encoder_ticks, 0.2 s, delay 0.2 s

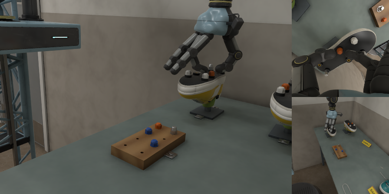R joints -66 42 -45 108 40 47 134, 593 343 952, 1 0 -100, -69 -72 -1, 24, tips 0 -25 157, 30 123 158, 0 22 161, -30 123 159. Torso joints 526. Camera 819 -349 1083, -52 80 -30, 83 55 6
1292,2525,1534,3276,2508,2583,3569,24,0,-25,157,30,123,158,0,22,161,-30,123,159,526

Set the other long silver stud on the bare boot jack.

1291,2518,1532,3276,2500,2587,3563,24,0,-25,158,30,125,157,0,23,160,-30,124,157,526
